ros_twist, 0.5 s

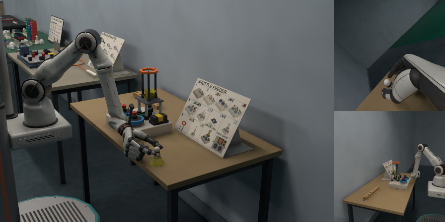R 424 -518 72, 58 -77 -27, -80 -61 1, 25, tips 21 35 177, 22 100 178, 9 62 105, -14 57 94, -30 56 85. Base. Camera -409 -1990 875, 49 80 -35, 86 -52 0

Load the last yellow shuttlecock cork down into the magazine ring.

twist: {linear: {x: 0.002, y: -0.003, z: -0.001}, angular: {x: 0.00, y: 0.00, z: 0.00}}
gripper: {position: 0.006}
thumb: {thumb_x: 0.000, thumb_y: 0.013, thumb_z: -0.002}
index: {index_x: 0.001, index_y: -0.016, index_z: -0.001}
middle: {middle_x: 0.000, middle_y: -0.001, middle_z: -0.005}
ring: {ring_x: 0.000, ring_y: 0.001, ring_z: -0.006}
little: {little_x: 0.001, little_y: 0.000, little_z: -0.005}
cmd_vel: {linear: {x: 0.000, y: 0.000}, angular: {z: 0.000}}
